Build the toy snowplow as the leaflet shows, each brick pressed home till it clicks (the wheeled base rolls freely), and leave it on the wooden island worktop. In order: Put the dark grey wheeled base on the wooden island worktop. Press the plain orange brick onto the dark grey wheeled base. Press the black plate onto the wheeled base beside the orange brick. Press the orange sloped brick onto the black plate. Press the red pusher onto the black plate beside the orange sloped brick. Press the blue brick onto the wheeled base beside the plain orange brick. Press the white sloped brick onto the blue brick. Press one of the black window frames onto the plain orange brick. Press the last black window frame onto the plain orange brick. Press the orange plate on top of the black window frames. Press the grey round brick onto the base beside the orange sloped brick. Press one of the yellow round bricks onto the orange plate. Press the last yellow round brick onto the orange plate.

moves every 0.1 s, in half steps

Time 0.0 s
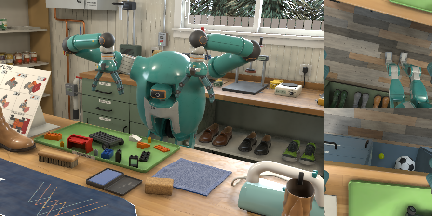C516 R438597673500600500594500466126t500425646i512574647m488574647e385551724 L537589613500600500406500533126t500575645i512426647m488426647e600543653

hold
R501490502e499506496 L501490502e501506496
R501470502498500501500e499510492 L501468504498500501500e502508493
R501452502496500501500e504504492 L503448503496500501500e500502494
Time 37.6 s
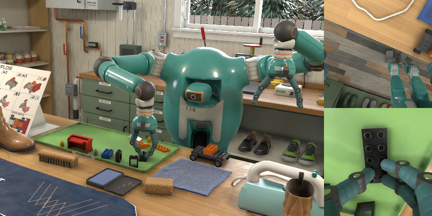C516 R488630560500600500599500487007t500487646i512512647m488512647e444562619 L600575547501600500401501516126t500575645i512426647m488426647e652542596

R501474502
R513450501e503468501
R525434503500498500500
R546438509500486500500
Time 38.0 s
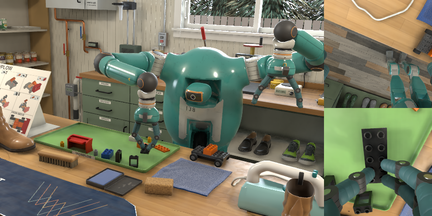C516 R491620560500600500599500488007t500487646i512512647m488512647e445557619 L600575547501600500401501516126t500575645i512426647m488426647e652542596

R562458513500470500500
R567476512500454500500
R567486512500442500500
R576492516500436500500
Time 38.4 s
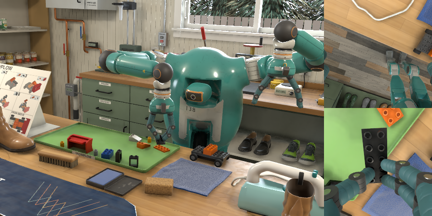C516 R505614563500600500598500520007t500487646i512512647m488512647e451555615 L600575547501600500401501516126t500575645i512426647m488426647e652542596

R589498517501436502500e550496471
R594500519501436502500e558496468
R587500518500436500500e557500474
R573500515500436500500
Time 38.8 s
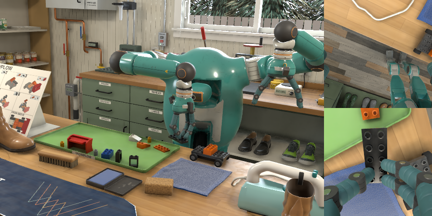C516 R525613567498600500576501565007t500487646i512512647m488512647e463554608 L600575547501600500401501516126t500575645i512426647m488426647e652543595

R560500512499440498500
R557506511499458498500
R557506511500476500500
R546508509500490500500
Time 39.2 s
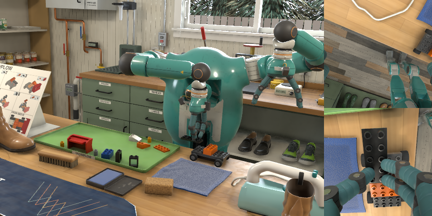C516 R538614570498600499551501586007t500487646i512512647m488512647e472555605 L600575547501600500401501516126t500575645i512426647m488426647e651542596

R529510505
R513506501
R503502501500500500500
hold
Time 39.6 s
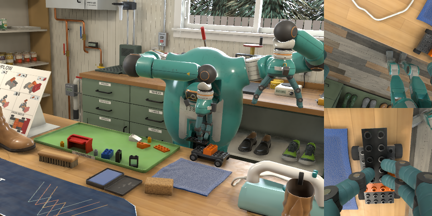C516 R542615570498600499550501587007t500487646i512512647m488512647e476556604 L600575547501600500401501516126t500575645i512426647m488426647e651542596

hold
R498508501
R497516502
R498522501503500501500
